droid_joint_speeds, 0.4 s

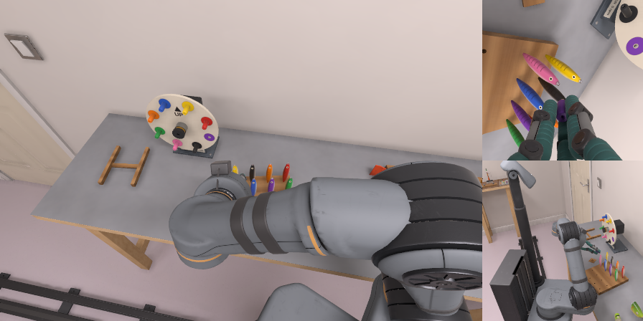R joints 4 -118 23 102 -74 81 112, 268 395 164, 67 28 -69, -16 96 23, 12. Torso joints 722. Base. Camera 2 209 668, 51 33 -79, 55 -84 0

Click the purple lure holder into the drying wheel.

[-0.36, 0.20, 0.89, -0.38, -1.07, 0.58, 0.54, 1.00, 0.000, 0.000, 0.000, 0.000]
